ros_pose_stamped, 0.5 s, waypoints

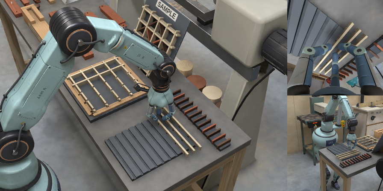R 477 -47 65, 0 0 -100, 100 8 0, 20, tips 0 -18 146, 16 9 147, -15 9 146. Base. Camera -65 -781 1092, 38 59 -71, 84 -55 -1
pose: {position: {x: 0.4769, y: -0.0467, z: 0.0652}, orientation: {x: -0.677, y: -0.736, z: 0.000, w: 0.000}}
gripper: {position: 0.0198}
thumb: {thumb_x: 0.0000, thumb_y: -0.0180, thumb_z: 0.1463}
index: {index_x: 0.0156, index_y: 0.0087, index_z: 0.1465}
middle: {middle_x: -0.0154, middle_y: 0.0089, middle_z: 0.1462}
base: {forward: 0.0000, left: 0.0000, turn_left: 0.000}

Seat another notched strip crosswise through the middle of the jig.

pose: {position: {x: 0.4822, y: -0.0686, z: 0.0503}, orientation: {x: -0.711, y: -0.704, z: 0.004, w: -0.001}}
gripper: {position: 0.0201}
thumb: {thumb_x: 0.0000, thumb_y: -0.0178, thumb_z: 0.1466}
index: {index_x: 0.0160, index_y: 0.0088, index_z: 0.1466}
middle: {middle_x: -0.0161, middle_y: 0.0089, middle_z: 0.1461}
base: {forward: -0.0001, left: -0.0002, turn_left: 0.000}
